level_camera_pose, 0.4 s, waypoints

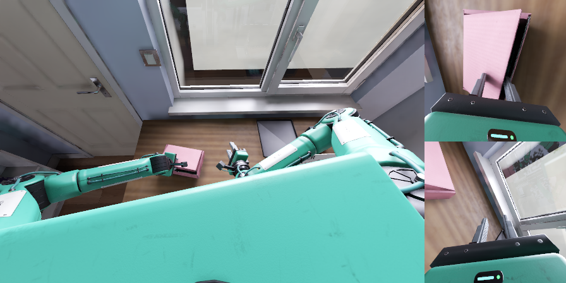R 86 621 319, -18 43 88, 24 -85 46, 34. L -205 779 304, 8 92 38, -18 39 -91, 41. Base. Head -12 60. Camera 889, 0 87 50, 100 0 0
R521655330482543588524415546034 L449695326508592538482539409041 B500500500 E500500

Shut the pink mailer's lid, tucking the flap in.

R521655329 L448697323501600504480504402062
